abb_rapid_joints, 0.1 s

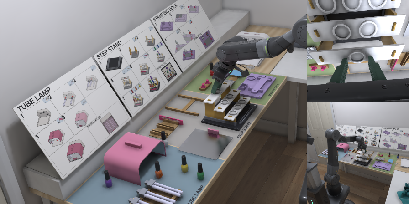R joints 13 23 83 4 50 -9, 575 -179 123, 40 -4 -91, 11 99 0, 43. Torso joints 283. Base. Camera -8 1401 1063, 43 -75 -50, -89 -43 -12
MoveAbsJ [13.5,22.8,83.1,3.8,50.4,-8.6], vmax, fine, tool0;
g_MoveTo 42.8;
Set_torso [282.9];
Set_base [0.0,0.0,0.0];

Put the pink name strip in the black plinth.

MoveAbsJ [13.1,21.8,81.8,3.6,51.9,-8.1], vmax, fine, tool0;
g_MoveTo 17.9;
Set_base [0.0,0.2,0.0];
